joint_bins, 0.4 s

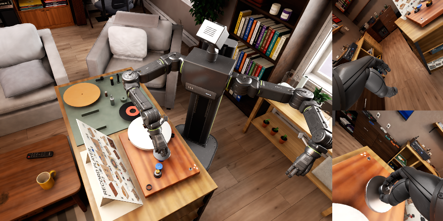R joints 86 31 -85 90 85 -55 3, 571 -24 122, -1 1 -100, 57 82 0, 21, tips 12 21 104, 19 55 106, 5 54 105, -9 36 47, -18 35 43. L joints 83 102 -77 88 112 -66 -37, 401 567 175, 0 0 -100, -94 35 0, 43, tips 12 -12 104, 20 -67 105, 5 -67 105, -8 -34 56, -18 -33 50. Torso joints 647. Base. Camera 1131 220 1067, -63 -27 -73, -45 89 6

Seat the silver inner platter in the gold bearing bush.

126 130 127 130 125 132 129 20 128 128 128 128 128 128 128 128 128 128 128 128 128 128 128 128 128 128 128 128 128 128 135 128 128 128 128 128 128 128 128 128 128 128 128 128 128 128 128 128 128 128
